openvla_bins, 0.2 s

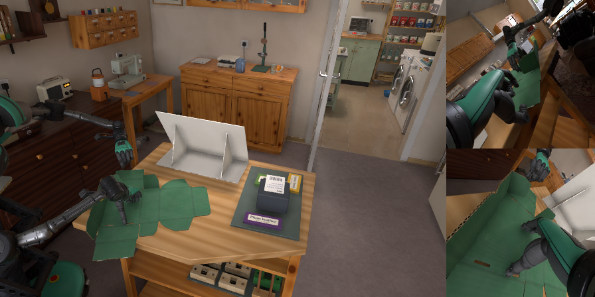R -364 238 1130, 7 85 53, -8 -52 85, 96, tips 15 -13 123, 21 106 124, 4 106 125, -13 107 122, -28 104 102. L -456 95 1353, 19 98 6, -30 0 95, 27, tips 16 -18 106, 16 -76 108, 6 -43 74, -10 -40 66, -22 -39 59. Base. Camera 791, 3 -87 -49

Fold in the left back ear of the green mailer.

128 128 128 128 128 128 236 128 128 128 128 128 128 128 128 128 128 128 128 128 128 128 123 130 132 126 129 128 73 128 128 128 128 128 128 128 128 128 128 128 128 128 128 128 128 128 128
